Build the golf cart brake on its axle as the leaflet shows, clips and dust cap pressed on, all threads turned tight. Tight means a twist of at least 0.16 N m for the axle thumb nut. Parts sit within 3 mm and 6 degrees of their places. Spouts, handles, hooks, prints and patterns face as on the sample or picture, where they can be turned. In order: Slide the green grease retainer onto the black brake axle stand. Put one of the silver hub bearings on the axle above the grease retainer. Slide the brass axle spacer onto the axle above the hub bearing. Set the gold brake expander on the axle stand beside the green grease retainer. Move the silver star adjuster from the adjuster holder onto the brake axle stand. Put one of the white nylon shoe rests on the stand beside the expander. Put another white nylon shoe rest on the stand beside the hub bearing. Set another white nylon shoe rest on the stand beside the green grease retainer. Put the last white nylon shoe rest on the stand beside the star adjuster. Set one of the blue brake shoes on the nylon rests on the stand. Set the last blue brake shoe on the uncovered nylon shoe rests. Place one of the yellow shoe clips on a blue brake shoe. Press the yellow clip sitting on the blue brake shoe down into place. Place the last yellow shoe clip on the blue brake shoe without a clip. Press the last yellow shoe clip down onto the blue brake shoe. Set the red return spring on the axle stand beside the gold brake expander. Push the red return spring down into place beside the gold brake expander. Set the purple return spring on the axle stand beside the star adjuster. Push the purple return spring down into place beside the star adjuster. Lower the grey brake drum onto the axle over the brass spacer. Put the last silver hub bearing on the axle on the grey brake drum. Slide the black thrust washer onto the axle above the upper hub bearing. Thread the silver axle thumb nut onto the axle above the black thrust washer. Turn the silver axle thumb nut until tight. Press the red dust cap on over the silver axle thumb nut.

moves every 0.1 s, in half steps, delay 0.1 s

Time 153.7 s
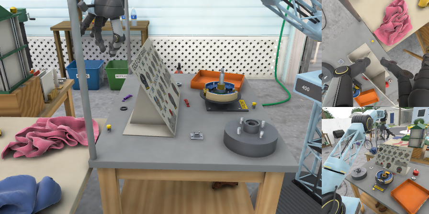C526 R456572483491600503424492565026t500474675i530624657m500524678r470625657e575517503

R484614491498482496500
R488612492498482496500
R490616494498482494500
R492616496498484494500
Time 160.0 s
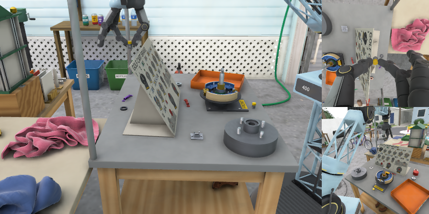C526 R479563498499600499400499504010t500482675i530594676m500516677r470607671e595491520

R595520536500490498500
R601524536500488498500
R605526534500488498500
R607524532500490500500
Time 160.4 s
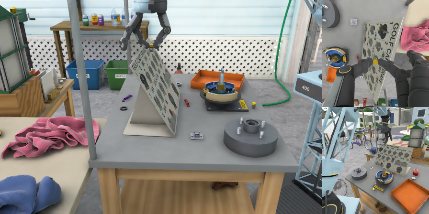C526 R499569505499600500400499496010t500482675i530594676m500516677r470607671e614477524

R607526528500490500500
R607526526500488498500
R607524524500488498500
R607526524500488498500
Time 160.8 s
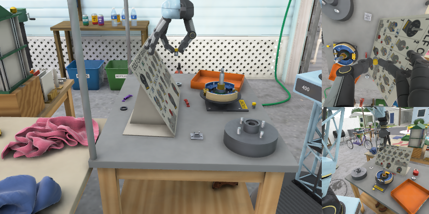C526 R522574511499600500401499487010t500482675i530594676m500516677r470607671e633467525

R607528522500488498500
R605532522500490498500
R603538522500488498500
R601546522500488498500
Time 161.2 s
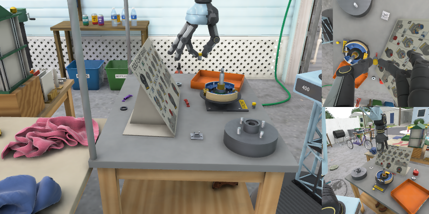C526 R544581516499600500402499479010t500482675i530594676m500516677r470607671e651461523

R595554520500488498500
R589564518500486498500
R575576517500486498500
R559582514500488498500
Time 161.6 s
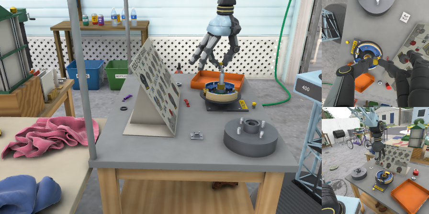C526 R564594520499600500405499469010t500482675i530594676m500516677r470607671e660459522

R536576507500490500500
R518564503500492500500
R506544500
R500530500
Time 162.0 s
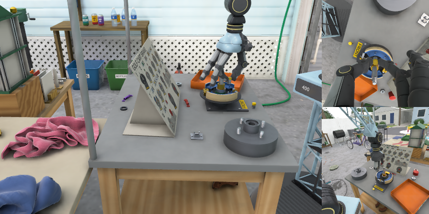C526 R571609522500600499407500463010t500482675i530594676m500516677r470607671e654460524

R500518500
R500512500e490502510
R500508500
Rt500507497m500491497
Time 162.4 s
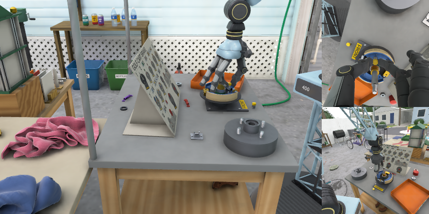C526 R571612522500600500407500463010t500482675i530594676m500516677r470607671e652461525

hold
hold
hold
hold
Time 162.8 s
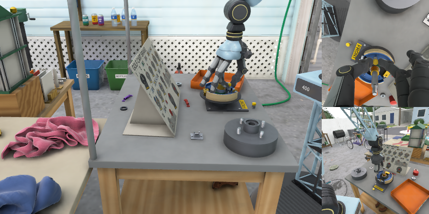C526 R571613522500600499407500463010t500482675i530594676m500516678r470607671e652461525

R500500500
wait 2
R500506502500498504500
R500512502500498508500
R502514502
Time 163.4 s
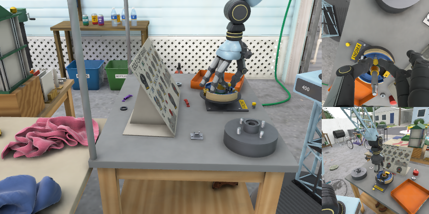C526 R571614522498600499407498462010t500483675i530594676m500516678r470607671e652461525

R502514500
R500516500
R498516500
R500516500
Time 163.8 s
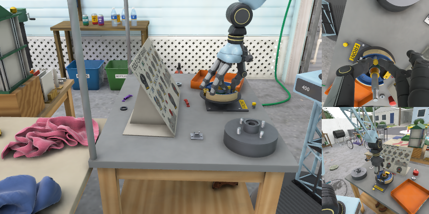C526 R571617522496600499407496462010t500483675i530594676m500516678r470607671e650461526

R500514500
hold
hold
hold
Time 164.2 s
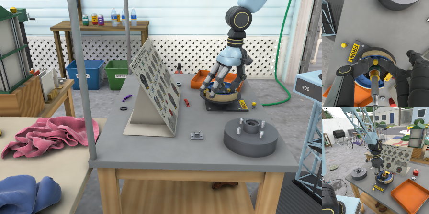C526 R571619522496600499407496462010t500483675i530594676m500516678r470607671e648462526

hold
Rt500503499m500495498r500501500
Rt500500501m500499500
Rt500499500m500501500
Rr500500501
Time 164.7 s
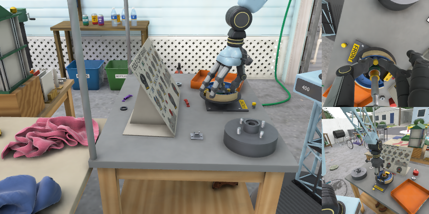C526 R571619522496600499407496462012t500482675i530594676m500517678r470606671e648462526

R500502500t500499500m500501500r500498502
Rt500499500m500501500r500499501
Rt500496500m500503500
Rm500503500
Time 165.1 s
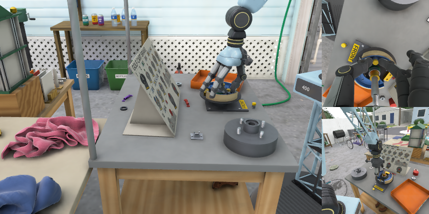C526 R571619522496600499407496462015t500480675i530594676m500519678r470606672e648462526

Ri500502499r500502499
Ri500504498r500503498
R500494500
R500486500500500498500
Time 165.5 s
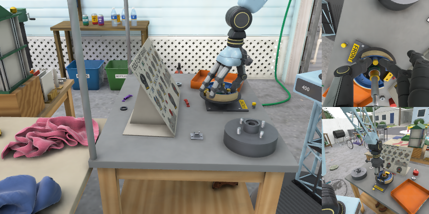C526 R571619522496600499407496462020t500478675i530597675m500521678r470608670e649462526

R498480500502500496500
R498478500502500494500i500512494r500507495
R496484498502500494500t500499500i500516491r500509493
R500492500i500516490m500501500r500512491
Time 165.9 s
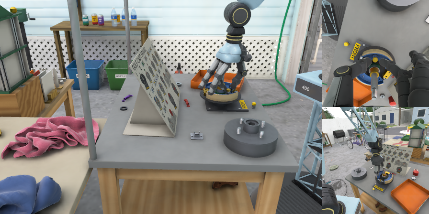C526 R570615522500600501407500462020t500477675i530606670m500521678r470613667e650461525

Ri500516489r500509492
R500500500i500512491r500509492
Rt500502500i500509492m500496500r500508493
Rt500504500m500495500
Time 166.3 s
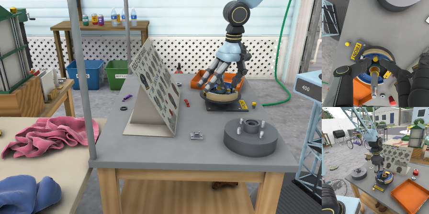C526 R570615522500600501407500462021t500477675i530622660m500522678r470619662e650461525

hold
Rt500504501m500495500
Rt500504500m500495500
Rt500504500m500495500
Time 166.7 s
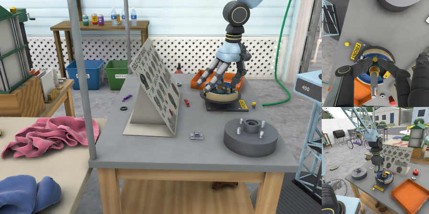C526 R570615522500600501407500462011t500481676i530619662m500515678r470623659e650461525

Rt500505500m500495500
Rt500504500m500495500
Rt500504500m500495500
Rt500504500m500495500
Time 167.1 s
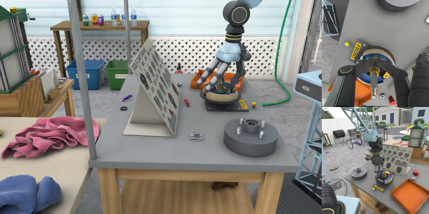C526 R570615522500600501407500462001t500486676i530619662m500510678r470623659e650461525

R500504500t500504500
R500510500t500504500
R500518500t500504499i500505496m500492497r500501499
R502524500t500508496i500502498m500486494r500498501
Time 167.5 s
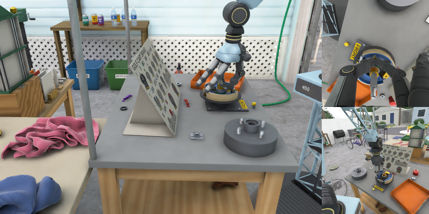C526 R570615522500600501407500462000t500488676i530619662m500508678r470623659e649462525

R504532502t500520489i500499500m500468482r500496503
R504536502t500532480i500495504m500454466r500494505
R504540502t500533479i500494504m500452464r500494504
Rt500531481i500496503m500452465r500495503
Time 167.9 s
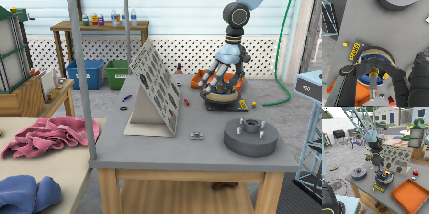C526 R570616521499600501407500462000t500490674i530613667m500507676r470614666e648462526

R506532502i500497502r500496503
R506520502i500499500r500499500
R506508502
R506496502i500501499r500501499
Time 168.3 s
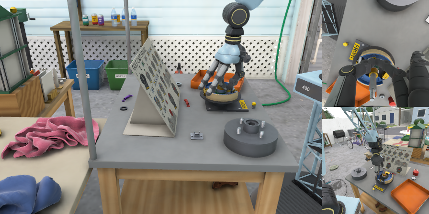C526 R570616521499600501407500462000t500489674i530605672m500506676r470607670e649462525

R506490502t500528484m500457470r500503499
R506488502t500511494i500515490m500478487r500508495
R504490502t500491501i500514491m500506499r500511491
Rt500484502i500520484m500517501r500512490
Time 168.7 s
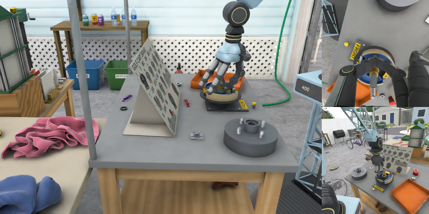C526 R571614522500600501407500462000t500488674i530611668m500506676r470614666e650461525

Ri500512490r500510492
Ri500509492
Rr500507494
Rr500503497
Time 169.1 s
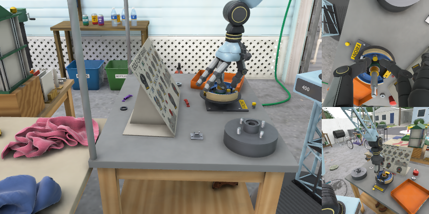C526 R570614522500600501407500462024t500475676i530623658m500523678r470623658e650461525

Ri500501499
hold
R500498500
R502492500498498500500
R506482502498492500500
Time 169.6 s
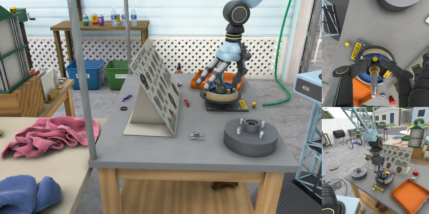C526 R570614522500600501407500462025t500474676i530624657m500523678r470624657e651461525

R518482505496482498500
R534492507494472496500
R548504510494464494500
R556510510494462494500
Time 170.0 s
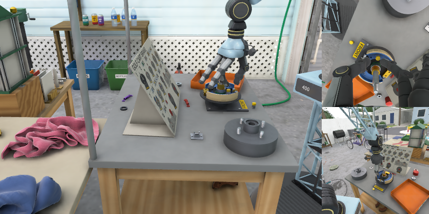C526 R575611523502600498414500448025t500474676i530624657m500523678r470625657e656460525

R558514510494462494500
R560518512492462494500
R558520512492462494500
R556522510494462492500
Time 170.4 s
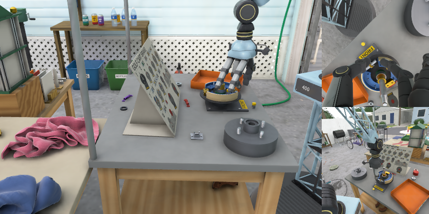C526 R588615525507600494433500426025t500474676i530624657m500523678r470625657e660459524

R550528510494462492500
R544532510494462492500
R536538507494464494500
R522542503496466494500
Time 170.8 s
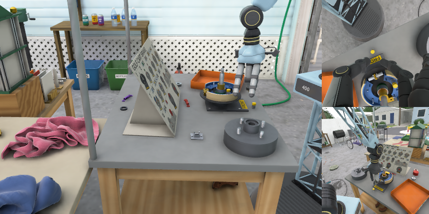C526 R598621527514599493456500410025t500474676i530624657m500523678r470625657e657460527

R512542500498476494500
R504532500
R500522500
R500514500
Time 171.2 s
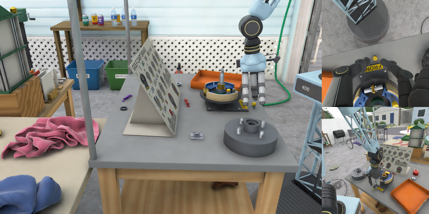C526 R601628528518598494469500405025t500474676i530624657m500523678r470625657e648462530

R500508500
R500504500
hold
R500502502
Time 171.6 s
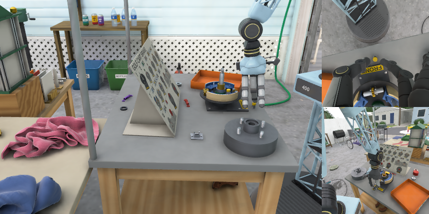C526 R601630527518598494469500405025t500474676i530624657m500523678r470625657e647463531

hold
R500500500
hold
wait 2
R500508500
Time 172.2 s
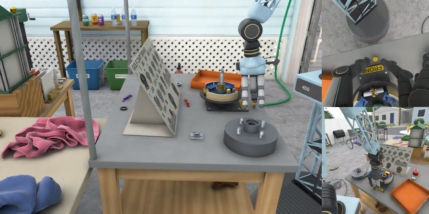C526 R600630528518598494469500405025t500474676i530624657m500523678r470625657e647463531

R500518498500498500500e481508515
R500526498
R498528500
R500524500
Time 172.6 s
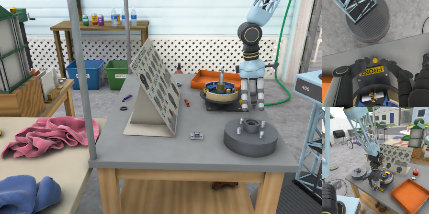C526 R600635527518598494469500405025t500474676i530624657m500523678r470625657e641465534

R500516500
hold
hold
R500500500
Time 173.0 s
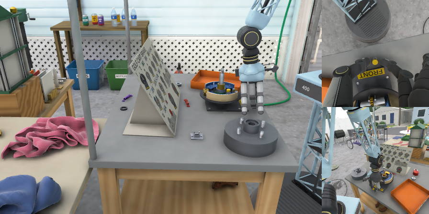C526 R600637527518598494469500405025t500474676i530624657m500523678r470625657e639466535

hold
Rt500502500m500499500
Rt500505500m500496500
hold
Rt500505500m500496500
Rt500505500m500496500
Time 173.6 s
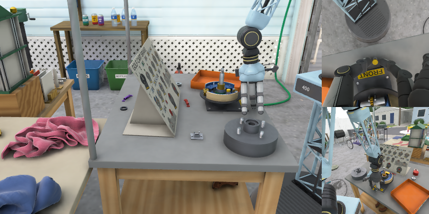C526 R600637527518598494469500405018t500479676i530624657m500520678r470625657e639466535

Rt500505500m500496500
Rt500505500m500496500
Rt500501500m500499500
Rt500503499i500498502m500495498r500498502
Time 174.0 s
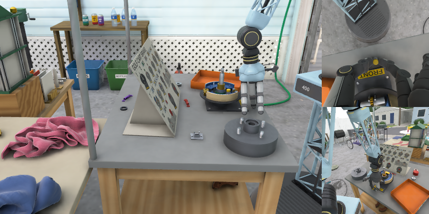C526 R600637527518598494469500405012t500482676i530624657m500518678r470625657e639466535

Rt500505497i500495505m500490496r500493506
R500498500t500507497i500493506m500488495
R500488500i500492506r500492506
R500474500500502500500t500507498i500492506r500492506
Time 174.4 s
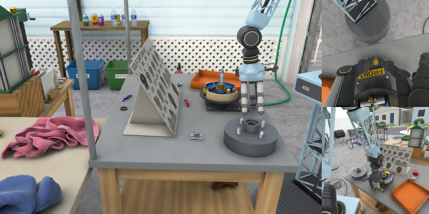C526 R600636527518598494469500405010t500483675i530618663m500517677r470618663e640465535

R498452502500508500500i500492506r500492506
R494432504500516500500i500492505m500489496r500492505
R484412509500524500500t500507497i500492505r500492505
R469402515500530500500i500492505r500492505
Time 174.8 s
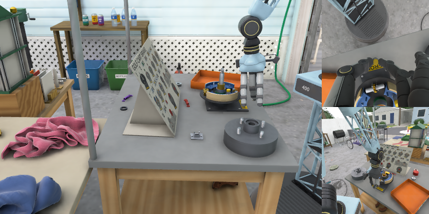C526 R599623528517598492460500409010t500483676i530608669m500517677r470608669e654461529

R453404524500534500500i500492505r500492505
R441412532500534498500i500492505r500492505
R428424537500532498500
R420434541500532498500
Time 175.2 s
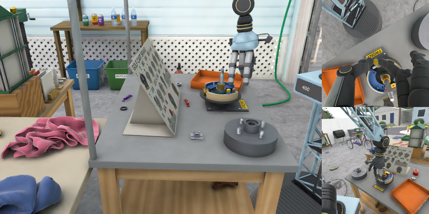C526 R587604534514598489439500421010t500483675i530600675m500517677r470599675e662459526

R414446545500532498500
R410458549500534500500
R414482547500536500500
R426506539500538500500
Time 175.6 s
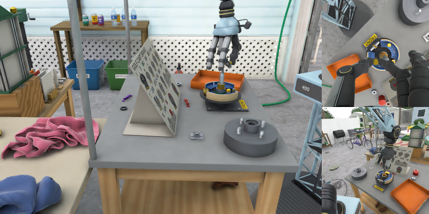C526 R569595543512598485421500438010t500483675i530599675m500517677r470598675e653461531

R443540530500538500500
R461562520500534502500
R480566511500526502500
R492556504502518502500
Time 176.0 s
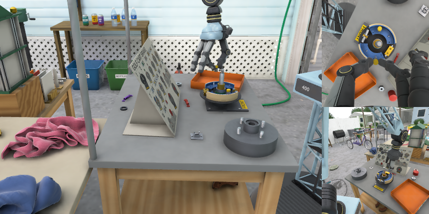C526 R560605548508598482409500459010t500483675i530599675m500517677r470598675e642465538

R500540500
R500528498
R500516500
R500512500
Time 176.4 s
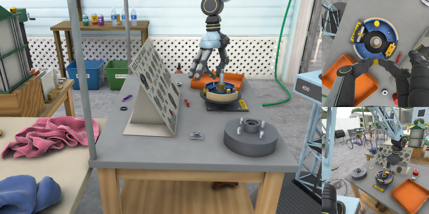C526 R560612548507598483407500462010t500483675i530599675m500517677r470598675e638467539

hold
R500504500
hold
hold
